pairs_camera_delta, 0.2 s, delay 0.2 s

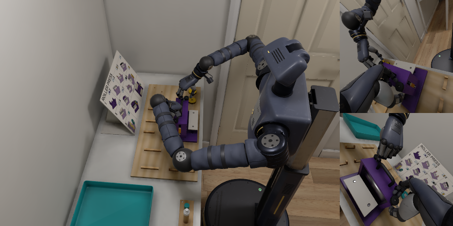R 92 -86 1692, 1 68 74, -95 23 -20, 32, tips 15 23 124, 24 70 125, 6 71 126, -10 40 65, -21 39 59. L 26 33 1579, 0 68 73, -65 56 -52, 19, tips 15 -23 125, 15 -71 125, 6 -43 74, -9 -40 66, -21 -39 59. Base. Camera 2147, 0 -68 -73

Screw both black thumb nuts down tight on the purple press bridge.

R: position x=+0 y=+0 z=-1 rotation rx=-0.6 ry=-26.7 rz=-28.8 grip=+1 thumb thumb_x=+0 thumb_y=+0 thumb_z=+0 index index_x=+0 index_y=+0 index_z=+0 middle middle_x=+0 middle_y=+0 middle_z=+0 ring ring_x=+0 ring_y=+0 ring_z=+1 little little_x=+0 little_y=+0 little_z=+0 | L: position x=+1 y=+0 z=+0 rotation rx=+0.0 ry=-28.3 rz=-30.8 grip=+1 thumb thumb_x=+0 thumb_y=+0 thumb_z=+0 index index_x=+0 index_y=+0 index_z=+0 middle middle_x=+0 middle_y=+0 middle_z=+0 little little_x=+0 little_y=+0 little_z=-1 | base forward=+0 left=+0 turn_left=+0.0
